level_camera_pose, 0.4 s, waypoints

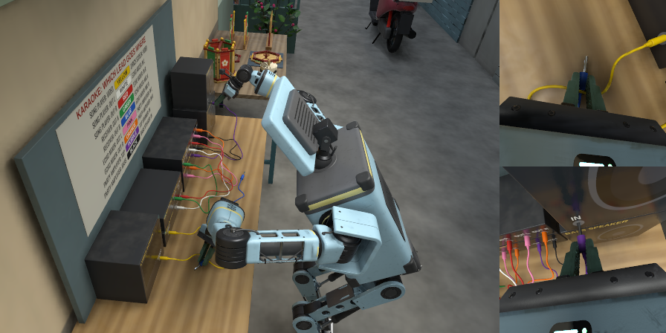R -122 918 1734, -63 77 6, 9 0 100, 12. L -122 1136 929, -38 79 -48, -78 0 62, 13. Base. Camera 1934, 2 60 80, 100 -4 0
R469730684437577506509500600012 L470784482462579452422500562013 B500500500

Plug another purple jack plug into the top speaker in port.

R465730684437577506509500600000 L470784482462579452422500562000
